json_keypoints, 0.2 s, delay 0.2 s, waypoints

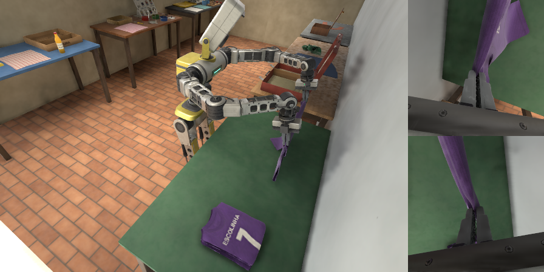R 610 -220 1097, 28 0 -96, 96 0 28, 4. L 606 219 1097, 28 1 -96, -96 0 -28, 3. Base. Camera 624 -1040 1752, -35 65 -67, 85 52 5
{"right": {"points": [576.2, -220.2, 1212.3, 597.8, -220.3, 1093.6, 621.3, -220.3, 1100.4]}, "left": {"points": [572.5, 218.3, 1212.7, 594.7, 218.9, 1094.2, 617.2, 218.9, 1100.7]}, "base": [0.0, 0.0, 0.000]}

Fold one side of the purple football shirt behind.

{"right": {"points": [572.7, -215.7, 1272.1, 600.6, -215.8, 1154.7, 625.2, -215.8, 1163.4]}, "left": {"points": [568.8, 222.7, 1272.3, 600.0, 223.3, 1155.9, 618.8, 223.3, 1162.7]}, "base": [-0.3, 0.0, 0.000]}
